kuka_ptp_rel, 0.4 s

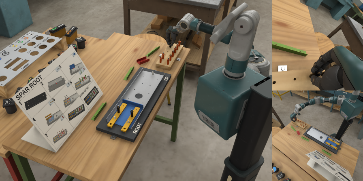R joints 76 45 -74 62 63 -54 25, 739 -319 64, 4 0 -100, 100 -7 4, 5, tips 15 35 124, 23 54 125, 7 56 125, -10 40 63, -21 39 57. Torso joints 693. Base. Camera -437 768 1013, 63 -44 -64, -58 -82 0

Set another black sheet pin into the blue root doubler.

PTP_REL {A1 4.43, A2 1.59, A3 1.98, A4 8.79, A5 0.00, A6 -8.53, A7 2.73}
GRIP(0.0)
SET_ring({ring_x 0.1, ring_y 0.9, ring_z -2.2})
SET_little({little_x -0.1, little_y 1.0, little_z -0.8})
